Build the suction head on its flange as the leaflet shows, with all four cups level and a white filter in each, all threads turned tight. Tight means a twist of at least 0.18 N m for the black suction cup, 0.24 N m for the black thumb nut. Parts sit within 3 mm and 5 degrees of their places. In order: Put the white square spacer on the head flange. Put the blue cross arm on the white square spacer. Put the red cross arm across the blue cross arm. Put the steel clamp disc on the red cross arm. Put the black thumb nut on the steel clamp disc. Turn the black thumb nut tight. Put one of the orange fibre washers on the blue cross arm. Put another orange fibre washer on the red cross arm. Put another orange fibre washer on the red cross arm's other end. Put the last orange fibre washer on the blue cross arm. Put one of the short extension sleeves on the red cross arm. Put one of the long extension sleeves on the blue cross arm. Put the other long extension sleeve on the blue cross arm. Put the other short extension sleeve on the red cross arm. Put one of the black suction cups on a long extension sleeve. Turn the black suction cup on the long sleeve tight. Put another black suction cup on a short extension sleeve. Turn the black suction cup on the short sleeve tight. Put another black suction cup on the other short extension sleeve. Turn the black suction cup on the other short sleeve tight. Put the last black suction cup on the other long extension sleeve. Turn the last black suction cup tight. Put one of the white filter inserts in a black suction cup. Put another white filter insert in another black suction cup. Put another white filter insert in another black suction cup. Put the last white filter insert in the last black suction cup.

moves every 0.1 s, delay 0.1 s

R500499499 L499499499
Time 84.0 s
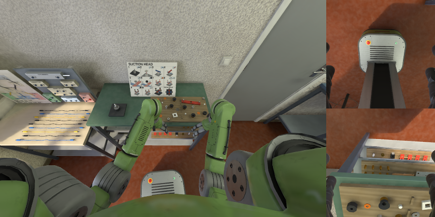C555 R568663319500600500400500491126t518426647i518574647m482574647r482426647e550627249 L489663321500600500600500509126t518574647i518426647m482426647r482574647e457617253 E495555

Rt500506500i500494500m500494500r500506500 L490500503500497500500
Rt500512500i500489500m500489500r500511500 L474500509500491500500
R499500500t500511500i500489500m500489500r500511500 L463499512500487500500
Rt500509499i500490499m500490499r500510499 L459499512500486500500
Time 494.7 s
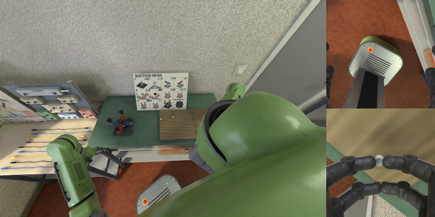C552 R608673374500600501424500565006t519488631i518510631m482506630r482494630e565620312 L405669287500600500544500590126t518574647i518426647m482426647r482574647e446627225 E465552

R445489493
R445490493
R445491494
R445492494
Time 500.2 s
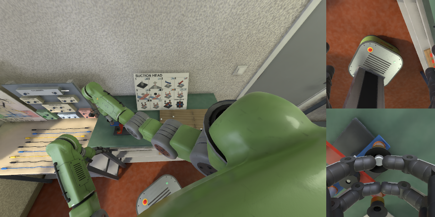C552 R413659354500600500423500564006t519488631i518510631m482507629r482493630e476607311 L405670287500600500544500590126t518574647i518426647m482426647r482574647e447627225 E465552

R502499499
hold
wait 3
R501498499
hold
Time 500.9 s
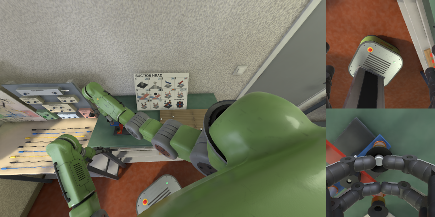C552 R413659354500600500423500564006t519488631i518510631m482507629r482493630e476608310 L405670287500600500544500590126t518574647i518426647m482426647r482574647e447627225 E465552

hold
hold
Rt500502499i500498499m500499500r500501500
Rt500501500i500499500m500499500r500501500
Rt500499500i500501500m500501500r500499500
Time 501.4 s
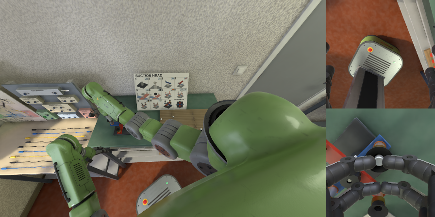C552 R413659354500600500423500564006t519488631i518510631m482507630r482493630e476607310 L405670287500600500544500590126t518574647i518426647m482426647r482574647e447627225 E465552

Rt500498500i500502500m500502500r500498500
Rt500497500i500503500m500503500r500497500
Rt500497500i500505500m500507500r500494500
Rt500499500r500494501
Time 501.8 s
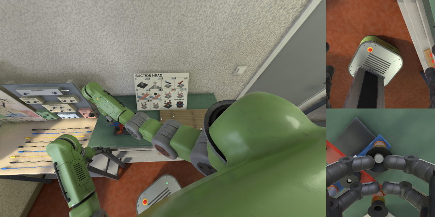C552 R413659354500600500423500564011t519485631i518512631m482509630r482491630e476607310 L405670287500600500544500590126t518574647i518426647m482426647r482574647e447627225 E465552

hold
Ri500501500m500502501
Rr500499500
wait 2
R504493500
R509487501500499500500t500498500i500502500m500503500r500497500
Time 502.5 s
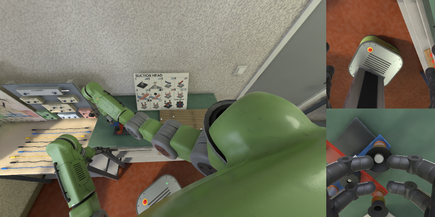C552 R413659354500600500423500564015t519485631i518515631m482515631r482485631e476607310 L405670287500600500544500590126t518574647i518426647m482426647r482574647e447627225 E465552

R521485503500497500500
R535489505500495500500
R546495508499493500500
R551500509499492500500
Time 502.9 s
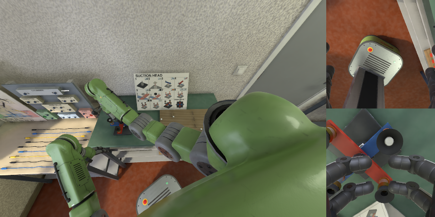C552 R421654355500600501421499561018t519483631i518517631m482517631r482483631e481611310 L406670287500600500544500590126t518574647i518426647m482426647r482574647e448627225 E465552

R553503510499491499500
R553505510500491499500
R553507510500491499500
R553509509499491498500
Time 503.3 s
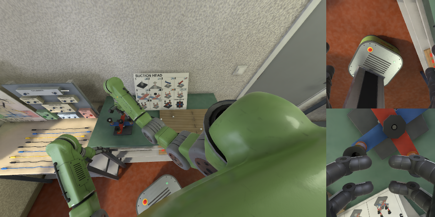C552 R441655359499600501414499551019t519483631i518517631m482518631r482483631e494619309 L405670287500600500544500590126t518574647i518426647m482426647r482574647e447627225 E465552

R553510509499491498500
R553511509500492499500
R553512510500492499500
R552513509500492499500
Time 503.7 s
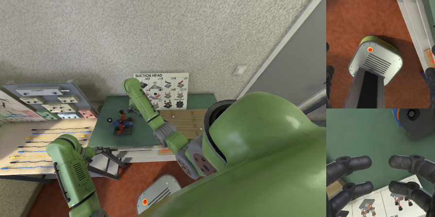C552 R463658364499600500408499540019t519483631i518517631m482518631r482483631e507624306 L405670287500600500544500590126t518574647i518426647m482426647r482574647e447627225 E465552

R551514509500491499500
R550514509500491499500
R548516509500492499500
R545517508500493499500
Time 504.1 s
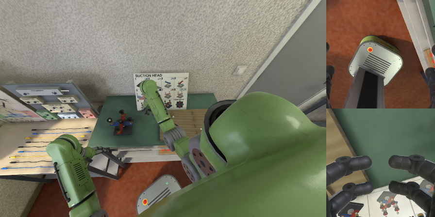C552 R483664368499600500404499528019t519483631i518517631m482518631r482483631e518628303 L405670287500600500544500590126t518574647i518426647m482426647r482574647e447627225 E465552

R534517505500495499500
R522514503500497499500
R510509501
R503502500500499500500
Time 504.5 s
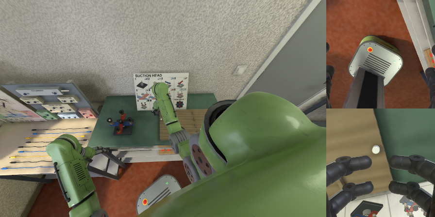C552 R498671371500600500402500521019t519483631i518517631m482518631r482483631e524631302 L405669287500600500544500590126t518574647i518426647m482426647r482574647e447627225 E465552

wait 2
Re502481494
Re502481494
R499499499
hold
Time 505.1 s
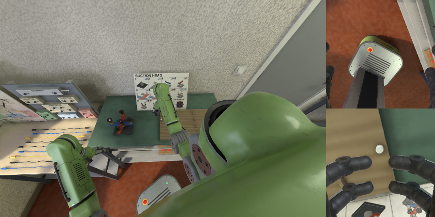C552 R499672371500600500402500520019t519483631i518517631m482518631r482483631e524632302 L405670287500600500544500590126t518574647i518426647m482426647r482574647e447627225 E465552

hold
hold
R501506499
R503513499
